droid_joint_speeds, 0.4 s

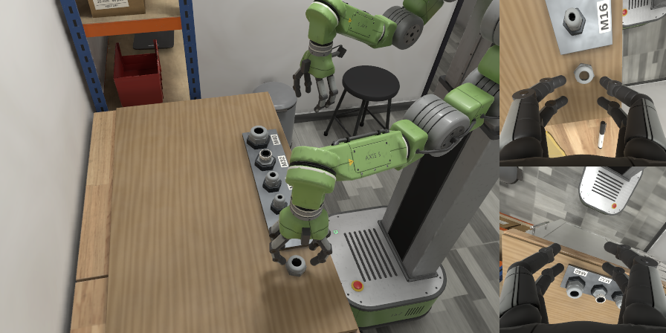R joints -20 -52 89 81 106 164 13, 349 -101 133, 0 0 -100, -39 92 0, 65, tips 18 -40 147, 18 40 147, -18 40 147, -18 -40 147. L joints 20 -5 79 29 47 -129 15, 515 356 91, 0 0 -100, -98 21 0, 50, tips 18 33 147, 18 -33 146, -18 -32 146, -18 33 146. Torso joints 772. Base. Camera 709 789 832, -14 -68 -72, -98 19 1

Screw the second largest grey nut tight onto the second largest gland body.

[0.00, 0.00, 0.00, 0.00, 0.00, 0.00, 0.00, 0.49, 0.000, 0.000, 0.000, 0.000, 0.000, 0.000, 0.000, 0.000, 0.000, 0.000, 0.000, 0.000, 0.05, -0.04, -0.05, -0.06, -0.15, 0.23, 0.51, 0.61, 0.000, 0.000, 0.000, 0.000, 0.000, 0.000, 0.000, 0.000, 0.000, 0.000, 0.000, 0.000, 0.000, 0.000, 0.000, 0.000]
